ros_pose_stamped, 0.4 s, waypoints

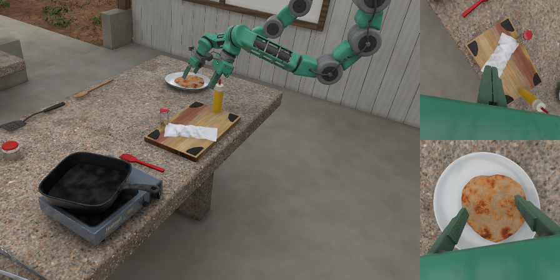R 523 -536 819, 32 -30 -90, -69 -72 0, 100. L 526 125 1042, 40 3 -91, 8 -100 0, 0. Base. Camera 790 1491 1706, -17 -82 -55, -98 16 7
right_pose: {position: {x: 0.5233, y: -0.5357, z: 0.8192}, orientation: {x: 0.904, y: -0.363, z: 0.209, w: 0.084}}
right_gripper: {position: 0.1000}
left_pose: {position: {x: 0.5260, y: 0.1251, z: 1.0424}, orientation: {x: -0.978, y: -0.037, z: -0.207, w: 0.007}}
left_gripper: {position: 0.0000}
base: {forward: 0.0000, left: 0.0000, turn_left: 0.000}

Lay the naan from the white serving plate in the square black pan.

right_pose: {position: {x: 0.5194, y: -0.5349, z: 0.7916}, orientation: {x: 0.901, y: -0.369, z: 0.212, w: 0.085}}
left_pose: {position: {x: 0.5259, y: 0.1254, z: 1.0425}, orientation: {x: -0.978, y: -0.037, z: -0.207, w: 0.008}}
base: {forward: -0.0002, left: 0.0001, turn_left: 0.000}
